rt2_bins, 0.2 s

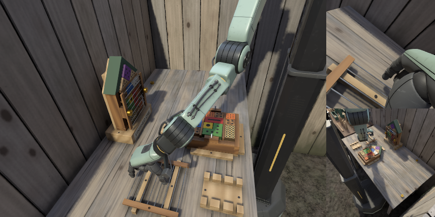R 320 587 44, -1 0 -100, 98 18 0, 72, tips 19 -6 149, 20 118 150, 8 52 90, -13 49 80. Base. Camera 39 884 637, 42 -69 -59, -89 -45 -10

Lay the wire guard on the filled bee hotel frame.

0 128 128 121 128 128 128 96 128 128 128 128 128 128 128 128 128 128 128 128 128 128 128
